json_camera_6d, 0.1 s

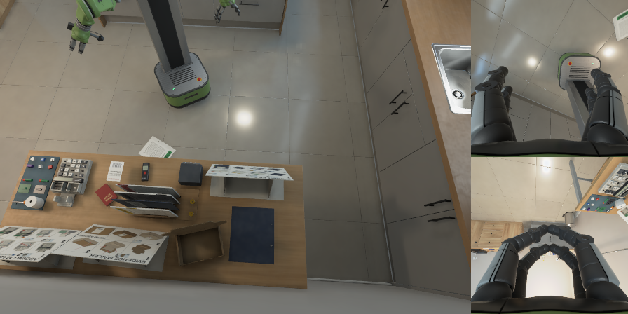R -773 -527 1223, -64 37 67, 13 91 -38, 0, tips 18 -8 146, 18 5 146, -18 6 146, -18 -7 145. L -51 -933 1665, 0 36 93, -90 41 -16, 126, tips 18 74 147, 18 -74 147, -18 -74 147, -18 74 147. Base. Camera 2199, 0 -36 -93
{"right": {"position": [-0.773, -0.527, 1.223], "rotation": [0.759, 0.156, 0.632, 0.131, 0.914, -0.384], "gripper": 0.000, "thumb": [0.018, -0.008, 0.146], "index": [0.018, 0.005, 0.146], "middle": [-0.018, 0.006, 0.146], "ring": [-0.018, -0.007, 0.145]}, "left": {"position": [-0.051, -0.933, 1.665], "rotation": [0.439, 0.837, -0.327, -0.899, 0.409, -0.158], "gripper": 0.126, "thumb": [0.018, 0.074, 0.147], "index": [0.018, -0.074, 0.147], "middle": [-0.018, -0.074, 0.147], "ring": [-0.018, 0.074, 0.147]}, "base": [0.000, 0.000, 0.000]}

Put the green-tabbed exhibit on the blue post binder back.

{"right": {"position": [-0.773, -0.526, 1.223], "rotation": [0.759, 0.156, 0.632, 0.130, 0.915, -0.383], "gripper": 0.000, "thumb": [0.018, -0.005, 0.145], "index": [0.018, 0.001, 0.144], "middle": [-0.018, 0.002, 0.145], "ring": [-0.018, -0.003, 0.145]}, "left": {"position": [-0.051, -0.932, 1.665], "rotation": [0.439, 0.838, -0.326, -0.899, 0.409, -0.159], "gripper": 0.126, "thumb": [0.018, 0.074, 0.147], "index": [0.018, -0.074, 0.147], "middle": [-0.018, -0.074, 0.147], "ring": [-0.018, 0.074, 0.147]}, "base": [-0.032, -0.005, 0.006]}
